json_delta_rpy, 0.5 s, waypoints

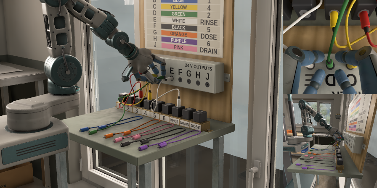R 629 -11 160, 77 0 -64, 45 71 54, 34, tips 0 -27 157, 27 0 157, 0 26 157, -26 0 157. Base. Camera -643 -1367 523, 64 73 -23, 75 -66 -2

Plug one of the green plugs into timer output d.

{"arm": {"position": {"x": -1.7, "y": 0.1, "z": -1.6}, "rotation": {"roll": 0.2, "pitch": -0.1, "yaw": 0.4}, "grip": 0.22, "thumb": {"thumb_x": 0.0, "thumb_y": 0.5, "thumb_z": -0.1}, "index": {"index_x": -0.2, "index_y": 0.0, "index_z": -0.2}, "middle": {"middle_x": 0.0, "middle_y": 0.5, "middle_z": 0.2}, "ring": {"ring_x": 0.1, "ring_y": 0.0, "ring_z": -0.2}}, "base": {"forward": 0.1, "left": 0.0, "turn_left": 0.0}}
